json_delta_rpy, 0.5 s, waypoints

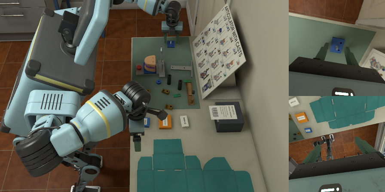R 375 -328 278, 0 0 -100, 0 -100 0, 110. L 563 439 27, 0 0 -100, 100 -7 0, 52. Base. Camera 397 -911 1206, 0 63 -78, 100 -2 -1

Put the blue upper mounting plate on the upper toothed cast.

{"right": {"position": {"x": 0.1, "y": -0.2, "z": -0.3}}, "left": {"position": {"x": 0.6, "y": -0.5, "z": -14.9}, "rotation": {"roll": 0.4, "pitch": -0.3, "yaw": 0.0}, "grip": 0.28}, "base": {"forward": 0.0, "left": 0.1, "turn_left": 0.0}}
